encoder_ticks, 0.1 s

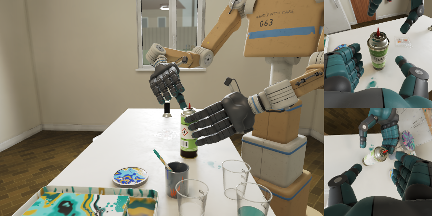R joints 32 17 66 64 -83 -27, 632 -129 205, 19 73 -66, 81 27 52, 98, tips 0 -63 181, 43 61 184, 14 61 184, -14 61 184, -43 61 184. L joints 28 4 55 68 -62 5, 629 4 129, 33 -82 -47, -93 -37 -1, 103, tips 0 68 180, 43 -61 184, 14 -61 184, -14 -61 184, -43 -61 184. Torso joints 643. Camera 1227 492 365, -62 -75 -22, -77 64 -1
2416,2245,2801,2772,1109,1739,98,0,-63,181,43,61,184,14,61,184,-14,61,184,-43,61,184,2365,2091,2672,2824,1347,2100,103,0,68,180,43,-61,184,14,-61,184,-14,-61,184,-43,-61,184,643

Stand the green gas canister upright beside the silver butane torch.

2397,2239,2806,2782,1134,1824,99,0,-64,181,43,61,184,14,61,184,-14,61,184,-43,61,184,2330,2116,2752,2827,1309,2138,100,0,64,180,43,-62,184,14,-62,184,-14,-62,184,-43,-62,184,643
